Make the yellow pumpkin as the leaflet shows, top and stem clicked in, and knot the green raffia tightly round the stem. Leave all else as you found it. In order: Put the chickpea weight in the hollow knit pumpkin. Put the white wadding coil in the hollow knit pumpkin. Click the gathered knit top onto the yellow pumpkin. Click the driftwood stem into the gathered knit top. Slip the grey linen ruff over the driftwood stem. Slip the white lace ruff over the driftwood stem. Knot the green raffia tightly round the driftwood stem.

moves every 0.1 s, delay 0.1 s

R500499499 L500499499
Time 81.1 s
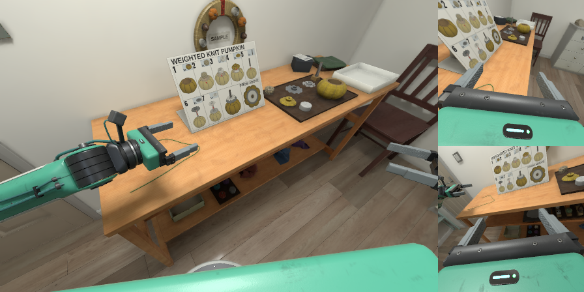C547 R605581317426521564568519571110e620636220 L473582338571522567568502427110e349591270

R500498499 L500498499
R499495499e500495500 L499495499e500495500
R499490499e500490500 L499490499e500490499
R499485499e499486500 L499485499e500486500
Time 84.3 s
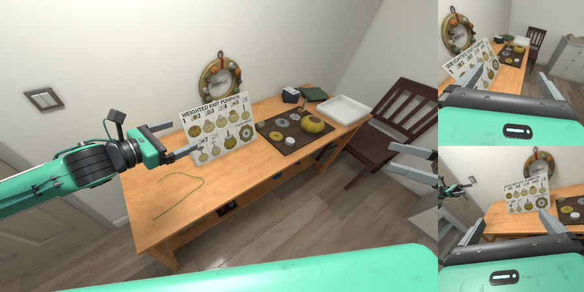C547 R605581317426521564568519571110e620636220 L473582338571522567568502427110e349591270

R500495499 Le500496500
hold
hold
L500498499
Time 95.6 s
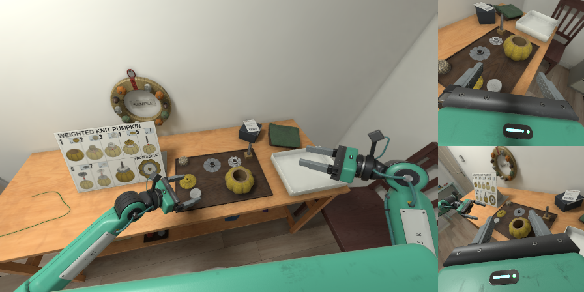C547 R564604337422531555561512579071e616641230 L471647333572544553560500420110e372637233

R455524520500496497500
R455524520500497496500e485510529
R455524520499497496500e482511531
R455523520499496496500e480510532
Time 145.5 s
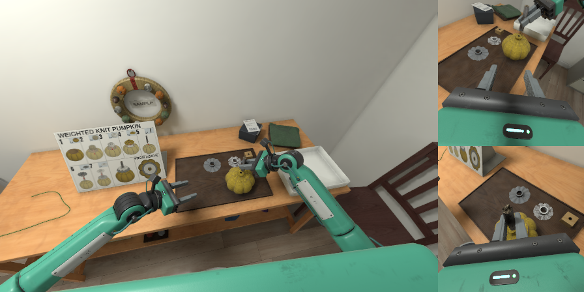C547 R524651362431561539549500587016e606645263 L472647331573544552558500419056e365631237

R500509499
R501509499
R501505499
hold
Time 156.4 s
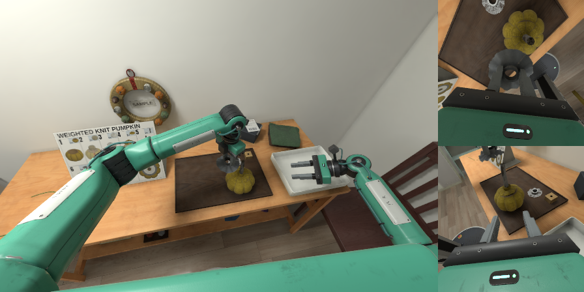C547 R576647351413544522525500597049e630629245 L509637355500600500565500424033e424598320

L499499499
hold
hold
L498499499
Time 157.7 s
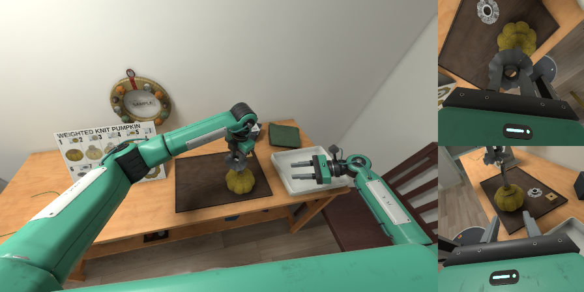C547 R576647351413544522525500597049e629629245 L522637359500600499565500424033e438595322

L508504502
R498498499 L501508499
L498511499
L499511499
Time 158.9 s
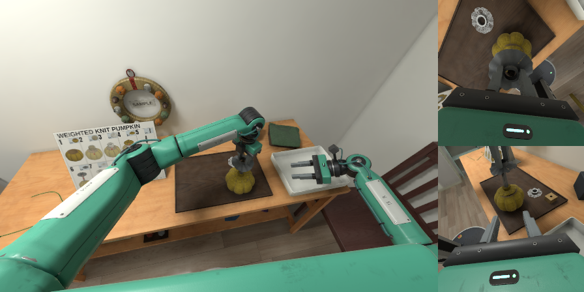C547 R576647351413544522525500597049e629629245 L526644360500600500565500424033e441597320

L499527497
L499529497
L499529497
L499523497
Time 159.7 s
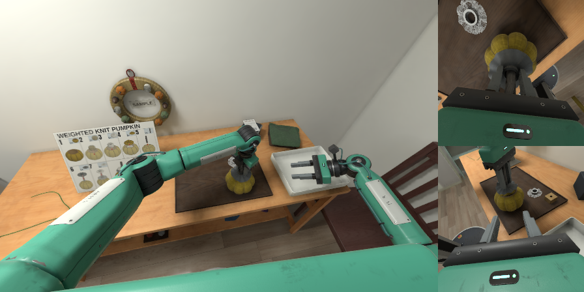C547 R576647351413544522525500597049e629629245 L526661360500600500565500424033e442605317

L499499499500500500515
hold
hold
hold
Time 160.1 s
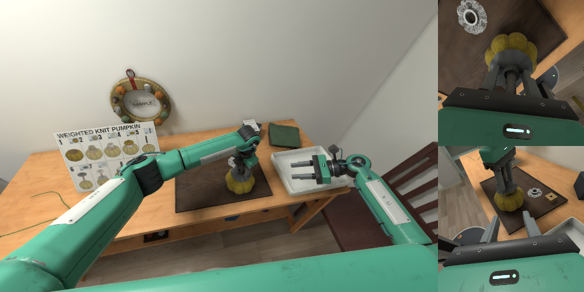C547 R576647351413544522525500597049e629629245 L526662360500600500565500424048e442605317

hold
hold
R495499502500500498497 L494496494
R489500507499500495500 L487493488
R479501515498499490500 L477490482502500497500
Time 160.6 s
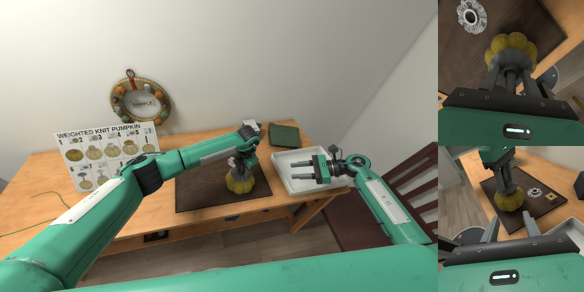C547 R574647352414546522525500597046e629629247 L524661358500600500565500424048e438605317

R470502521498499486500 L471489479505500494500
R465502525497499484500 L469491481508501490500
R464502526497498483500e487498550 L470493484510502486500
R465504526497498482500e481499552 L471494485512502485500
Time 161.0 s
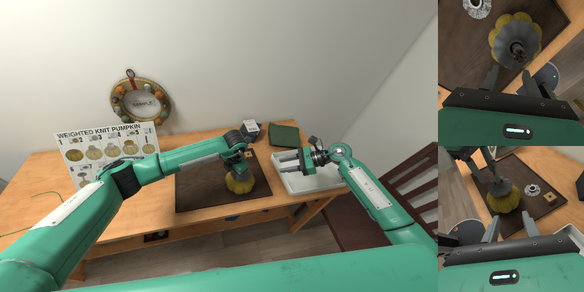C547 R562649362425563518523500597046e628627265 L513657351511599509564500423048e415610312

R466507526497499482500e476499551 L472495484512501485500
R468511525497499482500e472499549 L472494484511501485500
R469515524497499482500 L472493484511502484500
R470520523497499482500 L471493485512502484500
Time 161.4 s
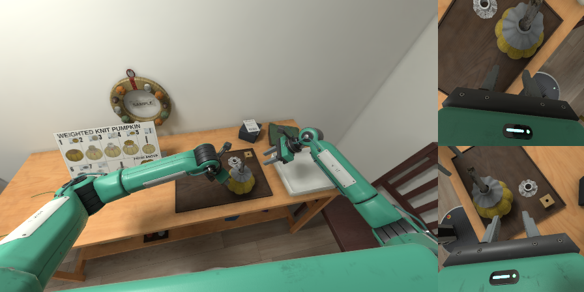C547 R550652372441579514521499598046e620627281 L502655346531592524563499422048e397614303

R471524522497498482500 L471493485512501485500
R472527521497498482500 L471492484512501485500
R474529520497499482500 L472492484512502485500
R474529520498499482500 L471492484512502484500
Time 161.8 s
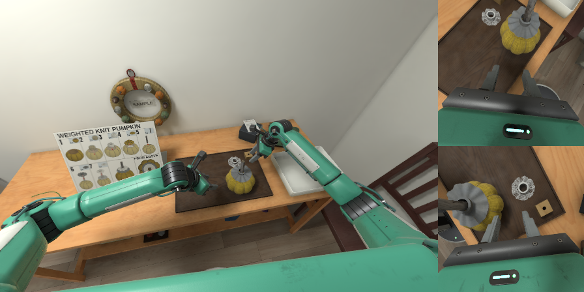C547 R537664383466594507519500598046e601625303 L489651339553575540561499421048e371617279

R475529520498499483500 L471491484512501484500
R476528520497499483500 L472491484512501485500
R478525518497499485500 L474492485511502487500
R484517513499499489500 L481494489508501490500
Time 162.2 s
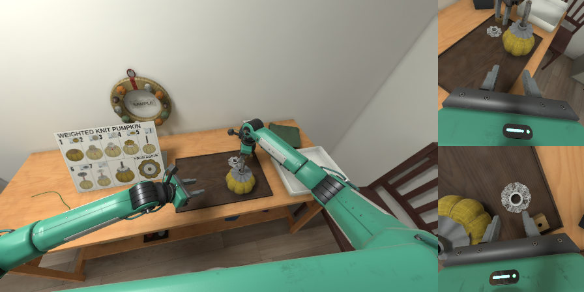C547 R527677393491600501517500599046e581622316 L476648333568553550559500419048e356613258

R491511507500499493500 L489496493505501493500
R497505503 L496497496503500496500
R500501500500500499500 L500499498501500499500
hold
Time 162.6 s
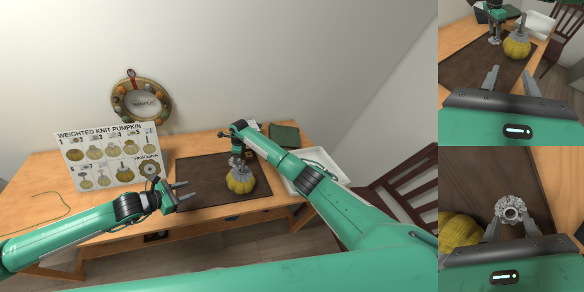C547 R523682396500600500516500599046e575620319 L472647331573543553559500419048e353611252

R501499499
hold
hold
L502499499
R501499499 L503499499
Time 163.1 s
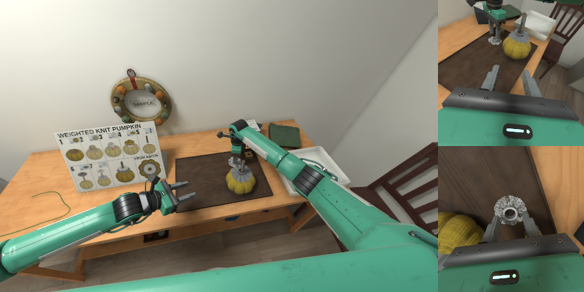C547 R523682396500600500516500599046e575620319 L472647331573544552558500419048e353611252

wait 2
R501499499
hold
R501503499
R500509498e493504498
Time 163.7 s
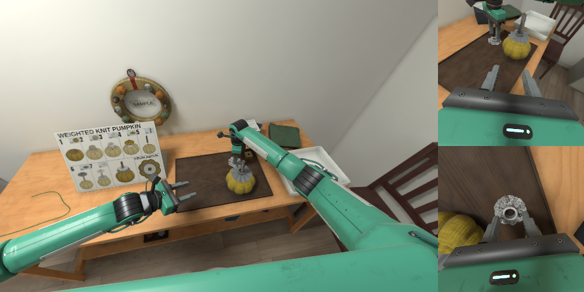C547 R524682396500600500516500599046e575620319 L472647331573544552558500419048e353612253

R500513498e492506497
R500514498
R500511498
hold
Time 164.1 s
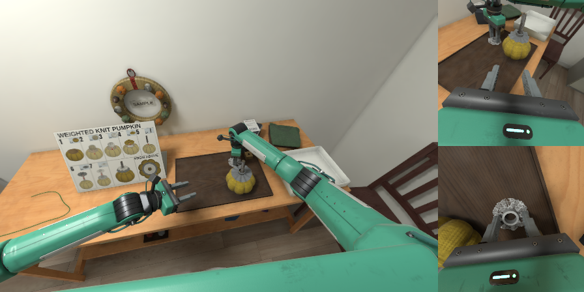C547 R523688396500600500516500599046e573622317 L472646331573544552558500419048e353612252

R501501499
hold
hold
R501501499500500500482
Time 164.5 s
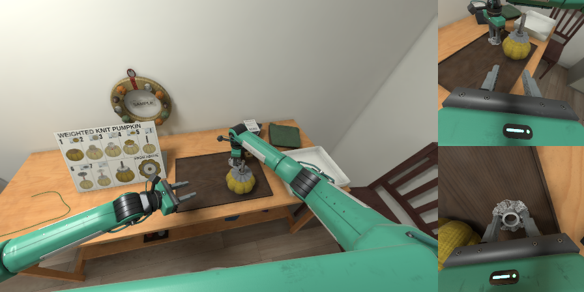C547 R523688396500600500516500599046e573622318 L472646331573544552558500419048e353612253

hold
hold
hold
hold
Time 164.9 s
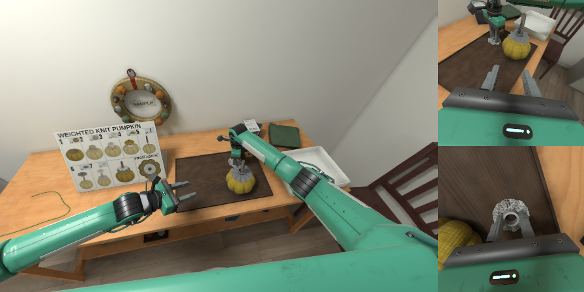C547 R523688396500600500516500599032e573622318 L472646331573544552558500419048e353612253

R500501498500500500494
hold
hold
R501495498
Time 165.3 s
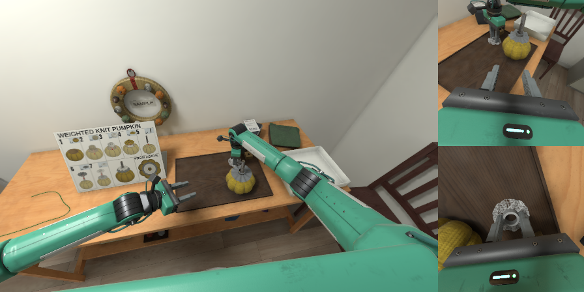C547 R523687396500600500516499599032e573622318 L472646331573544552558500419048e353612253

R501487497
R503472494
R506460489
R508454486 L501499499
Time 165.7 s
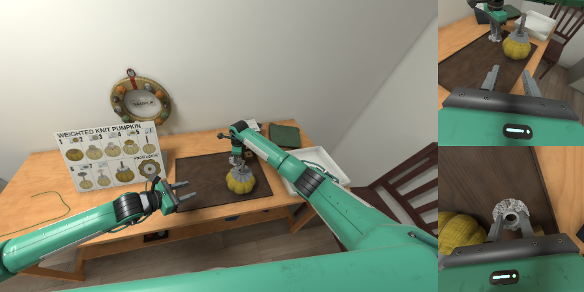C547 R524680394500600501516499599032e576621317 L472646331573544552558500419048e353612252

R508452485e517494500
R508451485e515493501
R508451485e515489503
R509451484499500500500e521479508
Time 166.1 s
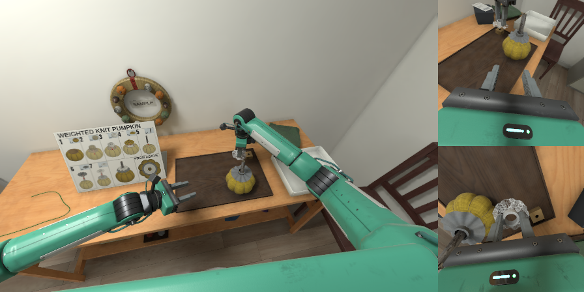C547 R527657387500600501516499599032e587618317 L472647331573544552558500419048e353612253

R509452482e529468511
R512456477e535463509
R516463470e539462504
R519476464e541467496
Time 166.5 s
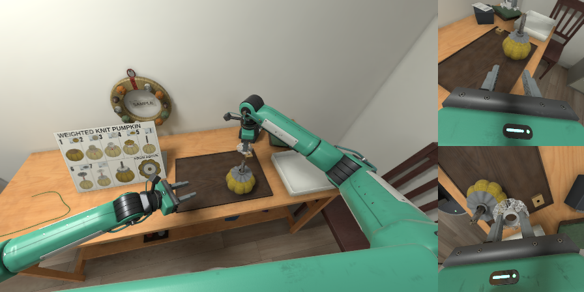C547 R532639378500600501516499599033e602604320 L472647331573544552558500419048e353612253

R519489462e536481489
R515498469
R509501480
R504501491
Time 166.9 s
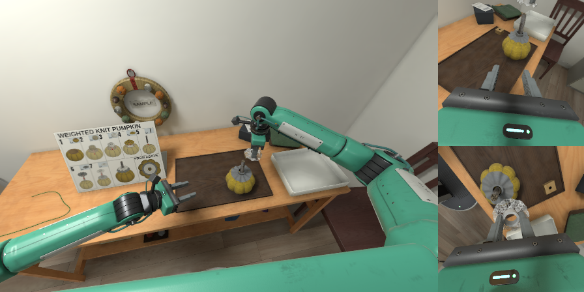C547 R538636365500600501516499599032e613599315 L472646331573544552558500419048e353612253

hold
hold
hold
R496499497
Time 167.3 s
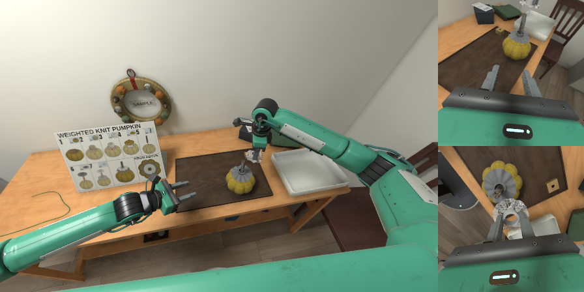C547 R538637365500600500516500599032e614599314 L472647331573544552558500419048e353612253

R489500495
R481500492
R475500491e485499511
R478500492e488494511
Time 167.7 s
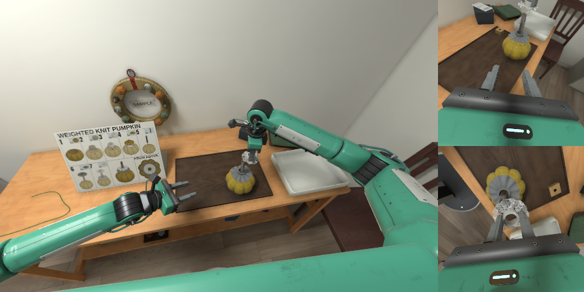C547 R531637362500600500516500599032e609599317 L472646331573544552558500419048e353612253

R485500494e492493508
R493504496
R499509498
R501512499
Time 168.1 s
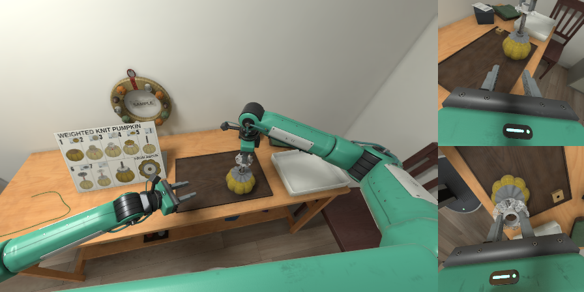C547 R526639361500600500516500599032e608599319 L472647331573544552558500419048e353612253

R501511499
R501506499
hold
hold
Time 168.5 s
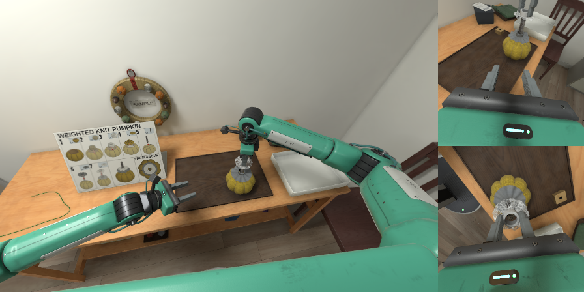C547 R527642361500600500516500599032e608600318 L472647331573544552558500419048e353612253

hold
R500506498
R500515498
R500525498
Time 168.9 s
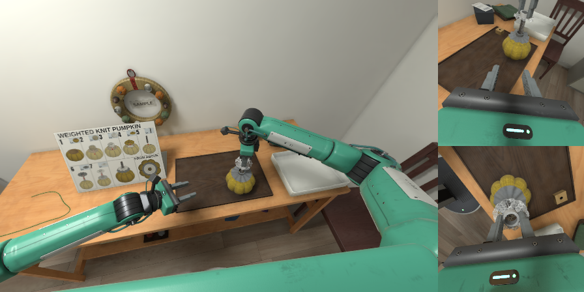C547 R527646361500600500516500599032e608601318 L472647331573544552558500419048e353612253

R500530497
R500527497
R500519498
R500510498
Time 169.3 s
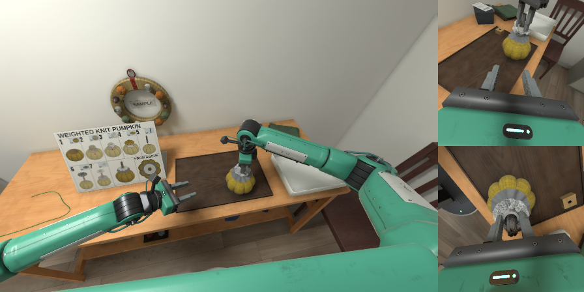C547 R526657360500600500516500599032e607605315 L472647331573544552558500419048e353612253

hold
hold
hold
hold
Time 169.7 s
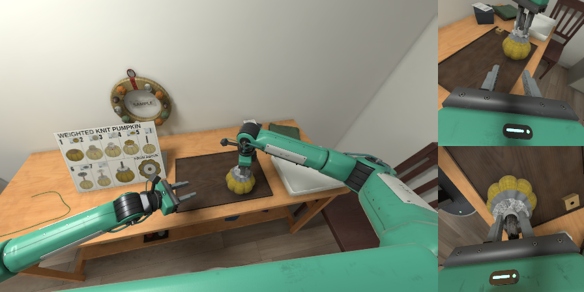C547 R526658360500600500516500599032e607606315 L472647331573544552558500419048e353612253

R500499500500500500516
hold
hold
hold
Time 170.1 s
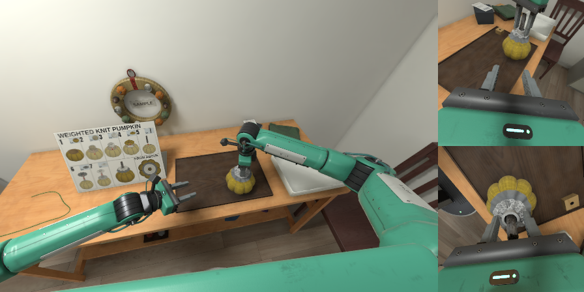C547 R526658360500600500516500599048e607606315 L472647331573544552558500419048e353612253

hold
hold
R507496498
R514492497
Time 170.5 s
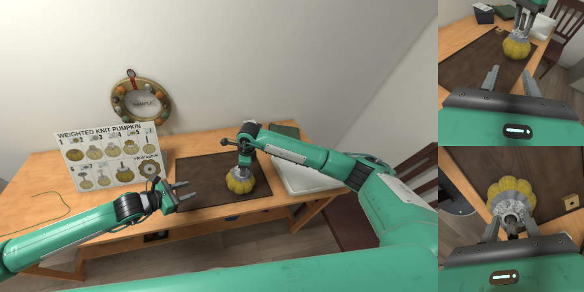C547 R527657360500600500516500599048e608605315 L472647331573544552558500419048e353612253

R520480496
R522468496
R516457497
R507452498
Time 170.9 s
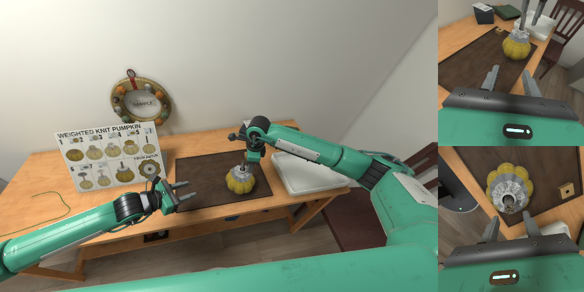C547 R535645359500600500516500599048e615599313 L472647331573544552558500419048e353612253

R501450500
R500454500e500477511
R500466499e501475510
R501479499e501481507
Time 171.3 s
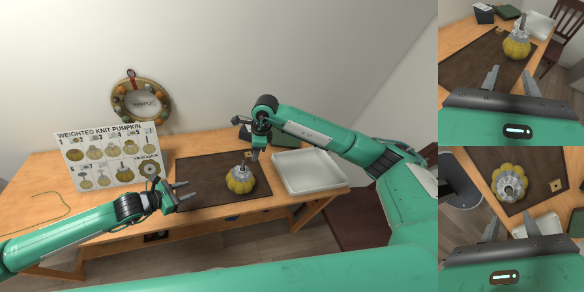C547 R535628359500600501516499599048e616592316 L472647331573544552558500419048e353612253

R501490499e500493503
hold
R500499499
hold
hold
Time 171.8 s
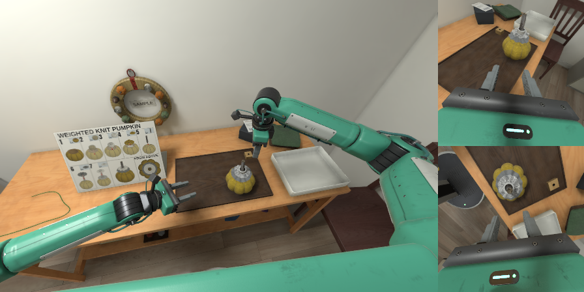C547 R535624359500600500516500599048e616587318 L472646331573544552558500419048e353612253

hold
B500502500
B500506501
B500513502
B501521504
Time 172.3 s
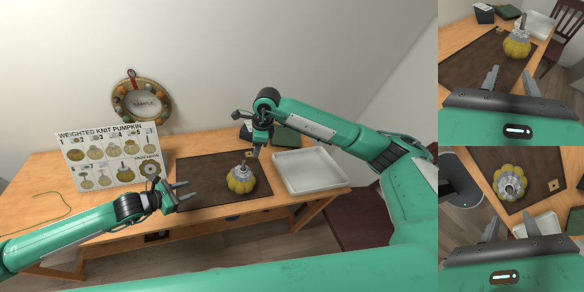C547 R535624359500600500516500599048e615587318 L471646331573544552558500419048e352612253

B501528505
B501534506
B501540507
B501546508
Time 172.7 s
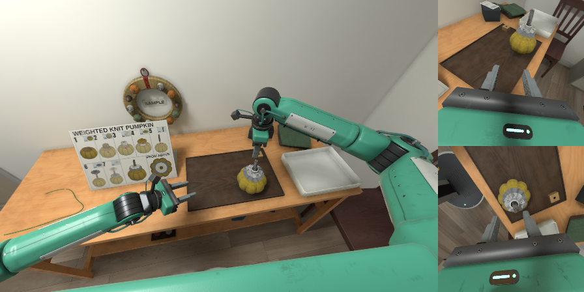C547 R535624359500600500516500599048e616587318 L472647331573544552558500419048e353612253

B501552508
B501556509
B502561510
B502564511
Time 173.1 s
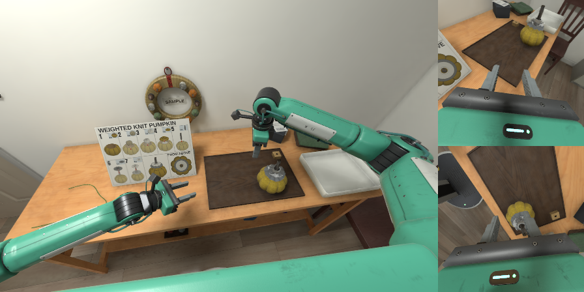C547 R535624359500600500516500599048e616587318 L472646331573544552558500419048e353612253

B501568511
B501571512
B501572512
B502572513
